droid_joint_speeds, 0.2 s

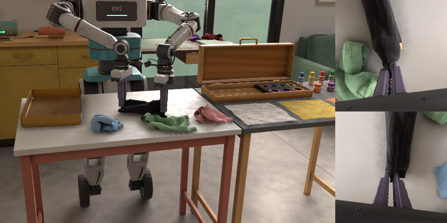R joints 93 11 -116 86 -85 65 18, 456 -28 35, 0 0 -100, 82 -58 0, 9. L joints 85 19 -106 63 94 -73 -81, 569 137 36, 0 0 -100, -81 58 0, 3. Torso joints 387. Base. Camera 2111 -300 618, -90 27 -35, 27 96 3

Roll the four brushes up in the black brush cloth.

[0.06, 0.02, 0.03, 0.05, 0.04, 0.05, 0.01, 0.96, 0.03, 0.04, 0.05, 0.05, -0.01, -0.06, 0.01, 0.99, -0.002, 0.000, 0.000, 0.00]
